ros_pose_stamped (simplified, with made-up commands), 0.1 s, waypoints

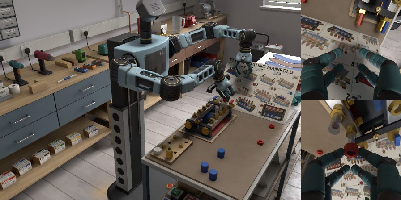R 460 190 157, 24 44 -87, -87 50 1, 23, tips 19 -18 131, 19 21 131, -19 8 128, -19 -9 128. L 463 360 230, 0 -1 -100, -97 -26 0, 31, tips 19 23 131, 19 -24 131, -19 -23 131, -19 23 131. Base. Camera 996 -1211 889, -54 71 -46, 80 60 -2
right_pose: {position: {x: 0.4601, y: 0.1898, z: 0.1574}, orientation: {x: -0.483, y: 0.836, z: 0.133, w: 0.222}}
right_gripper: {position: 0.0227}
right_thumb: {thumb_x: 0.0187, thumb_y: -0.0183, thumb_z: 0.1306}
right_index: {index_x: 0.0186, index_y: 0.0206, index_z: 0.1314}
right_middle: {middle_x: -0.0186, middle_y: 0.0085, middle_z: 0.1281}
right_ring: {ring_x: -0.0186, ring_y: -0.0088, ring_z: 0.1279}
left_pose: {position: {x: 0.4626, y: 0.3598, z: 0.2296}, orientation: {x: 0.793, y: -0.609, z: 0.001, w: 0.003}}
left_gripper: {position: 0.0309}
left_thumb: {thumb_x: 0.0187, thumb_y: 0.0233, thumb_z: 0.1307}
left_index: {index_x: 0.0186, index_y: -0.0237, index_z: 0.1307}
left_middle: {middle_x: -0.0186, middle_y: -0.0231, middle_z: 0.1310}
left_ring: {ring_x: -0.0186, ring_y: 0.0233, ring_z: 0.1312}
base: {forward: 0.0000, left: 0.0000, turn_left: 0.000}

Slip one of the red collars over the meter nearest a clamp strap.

right_pose: {position: {x: 0.4601, y: 0.1905, z: 0.1579}, orientation: {x: -0.483, y: 0.837, z: 0.132, w: 0.219}}
right_gripper: {position: 0.0078}
right_thumb: {thumb_x: 0.0187, thumb_y: -0.0119, thumb_z: 0.1287}
right_index: {index_x: 0.0196, index_y: 0.0092, index_z: 0.1283}
right_middle: {middle_x: -0.0186, middle_y: 0.0084, middle_z: 0.1280}
right_ring: {ring_x: -0.0186, ring_y: -0.0087, ring_z: 0.1278}
left_pose: {position: {x: 0.4626, y: 0.3591, z: 0.2299}, orientation: {x: 0.793, y: -0.609, z: 0.001, w: 0.003}}
left_index: {index_x: 0.0186, index_y: -0.0230, index_z: 0.1306}
left_middle: {middle_x: -0.0186, middle_y: -0.0223, middle_z: 0.1304}
left_ring: {ring_x: -0.0186, ring_y: 0.0225, ring_z: 0.1308}
base: {forward: 0.0002, left: 0.0003, turn_left: 0.000}
